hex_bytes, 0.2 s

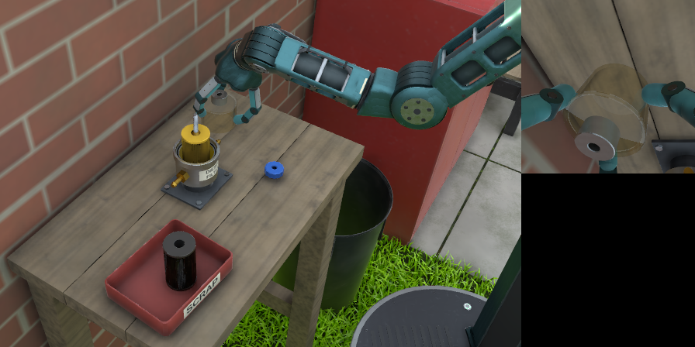R -42 795 1009, -32 94 14, 9 18 -98, 68, tips 0 -42 152, 37 21 152, -37 21 152. Camera 1676, 3 70 72, 100 -5 0

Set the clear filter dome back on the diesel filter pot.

7368256267DA7E9788A34800800800800800800800800800
